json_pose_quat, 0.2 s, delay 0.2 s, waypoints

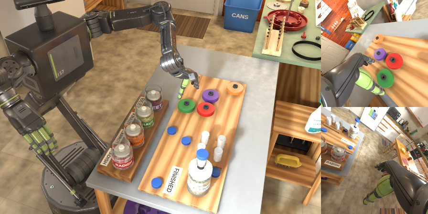R 359 -352 281, 0 0 -100, 100 0 0, 96, tips 15 -12 123, 21 106 124, 4 106 125, -13 107 122, -28 104 102. L 524 272 115, 0 0 -100, -22 -97 0, 94, tips 15 8 124, 21 -100 126, 4 -102 125, -12 -102 122, -28 -102 104. Base. Camera 1018 -668 991, -42 61 -68, 83 56 0
{"right": {"position": [0.359, -0.352, 0.281], "rotation": [0.001, -0.707, -0.707, 0.000], "gripper": 0.096, "thumb": [0.015, -0.012, 0.123], "index": [0.021, 0.106, 0.124], "middle": [0.004, 0.106, 0.125], "ring": [-0.013, 0.107, 0.122], "little": [-0.028, 0.104, 0.102]}, "left": {"position": [0.524, 0.272, 0.115], "rotation": [0.000, 0.994, -0.113, -0.002], "gripper": 0.094, "thumb": [0.015, 0.008, 0.124], "index": [0.021, -0.100, 0.126], "middle": [0.004, -0.102, 0.125], "ring": [-0.012, -0.102, 0.122], "little": [-0.028, -0.102, 0.104]}, "base": [0.000, 0.000, 0.000]}

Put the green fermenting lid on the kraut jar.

{"left": {"position": [0.527, 0.274, 0.077], "rotation": [0.000, 0.996, -0.093, 0.000], "thumb": [0.015, 0.008, 0.125], "index": [0.021, -0.102, 0.126], "middle": [0.004, -0.102, 0.126], "ring": [-0.012, -0.102, 0.121], "little": [-0.027, -0.102, 0.104]}}
